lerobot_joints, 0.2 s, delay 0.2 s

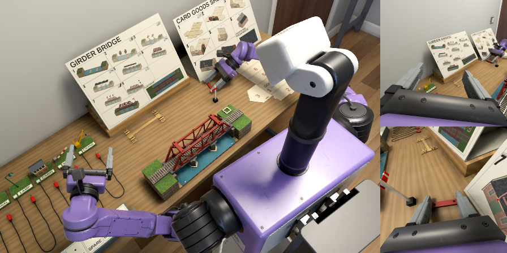R joints 76 36 85 49 129 74 -114, 653 -179 19, 11 81 -57, 99 -14 0, 57. L joints 21 0 -125 138 22 129 -101, 428 382 282, 90 -43 -9, -43 -83 -36, 94. Torso joints 738. Base. Camera -117 315 964, 53 -25 -81, -53 -84 -9
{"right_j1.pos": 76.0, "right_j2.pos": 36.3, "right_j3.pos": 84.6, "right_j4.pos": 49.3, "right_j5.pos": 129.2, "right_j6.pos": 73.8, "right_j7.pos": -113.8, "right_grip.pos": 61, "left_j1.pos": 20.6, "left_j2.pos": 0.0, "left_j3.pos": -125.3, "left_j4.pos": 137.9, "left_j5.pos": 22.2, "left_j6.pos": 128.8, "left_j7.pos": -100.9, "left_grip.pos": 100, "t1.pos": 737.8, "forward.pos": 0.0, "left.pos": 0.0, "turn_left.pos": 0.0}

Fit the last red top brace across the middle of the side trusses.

{"right_j1.pos": 82.2, "right_j2.pos": 39.7, "right_j3.pos": 84.2, "right_j4.pos": 57.3, "right_j5.pos": 127.1, "right_j6.pos": 73.9, "right_j7.pos": -106.6, "right_grip.pos": 48, "left_j1.pos": 20.6, "left_j2.pos": 0.1, "left_j3.pos": -125.3, "left_j4.pos": 137.9, "left_j5.pos": 22.3, "left_j6.pos": 128.8, "left_j7.pos": -100.9, "left_grip.pos": 100, "t1.pos": 737.9, "forward.pos": 0.0, "left.pos": 0.0, "turn_left.pos": 0.0}
